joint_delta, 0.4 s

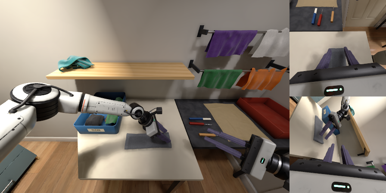R joints 117 116 -146 120 164 -33 12, 388 -283 183, 66 72 -19, 51 -25 83, 29. L joints 89 12 -117 85 -64 27 -28, 454 -123 65, 0 -63 -78, -99 -10 9, 54. Torso joints 394. Base. Head 0 38. Camera 157 0 576, 79 0 -61, 0 -100 0

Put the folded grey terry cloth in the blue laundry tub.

L515469475492466500498500
